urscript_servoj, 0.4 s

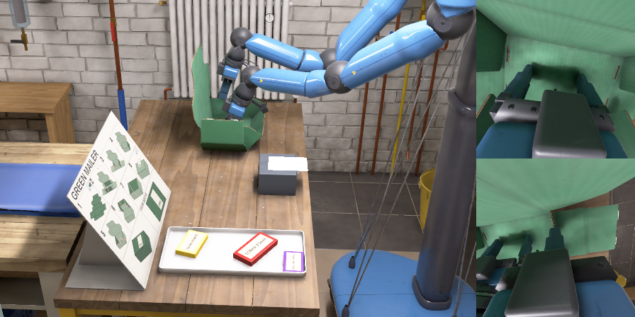R joints 6 29 81 0 -94 0, 657 -274 92, 29 -3 -96, -10 -100 0, 0. L joints -35 45 39 -12 -63 32, 649 -135 19, 39 -5 -92, -12 -99 0, 89. Torso joints 744. Base. Camera 644 1732 1008, -2 -86 -51, -100 2 0
servoj([0.1013, 0.5046, 1.4215, 0.0002, -1.6343, -0.0036]) # right
rq_move(255) # right
servoj([-0.6140, 0.7814, 0.6722, -0.2124, -1.1052, 0.5599]) # left
rq_move(13) # left
set_torso([0.744])
set_base([0.000, 0.000, 0.0000])

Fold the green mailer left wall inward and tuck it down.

servoj([0.1028, 0.4714, 1.4472, 0.0015, -1.6363, -0.0040]) # right
servoj([-0.6134, 0.8030, 0.6028, -0.2146, -1.0681, 0.5679]) # left
rq_move(12) # left
set_base([0.000, 0.000, -0.0005])
